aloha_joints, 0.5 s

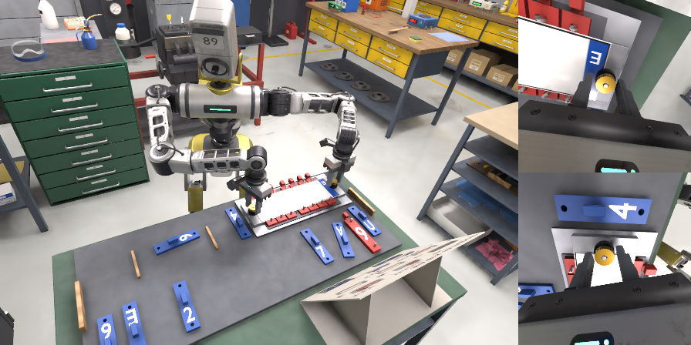R joints 79 -6 -80 80 -103 98 136, 385 113 67, 0 0 -100, -78 -62 0, 37. L joints 111 110 -110 128 85 -95 -137, 250 436 67, -1 0 -100, -42 91 0, 37. Torso joints 387. Base. Camera 1161 14 860, -77 11 -63, 8 99 7
[1.943, 1.927, -1.913, 2.230, 1.476, -1.660, -2.392, 0.34, 1.374, -0.110, -1.402, 1.401, -1.800, 1.719, 2.379, 0.34, 0.387, 0.000, 0.000, 0.000]

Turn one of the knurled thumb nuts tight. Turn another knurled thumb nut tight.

[1.970, 1.934, -1.934, 2.228, 1.469, -1.668, -1.198, 0.34, 1.428, -0.102, -1.463, 1.399, -1.730, 1.663, 1.191, 0.34, 0.387, 0.000, 0.000, 0.000]
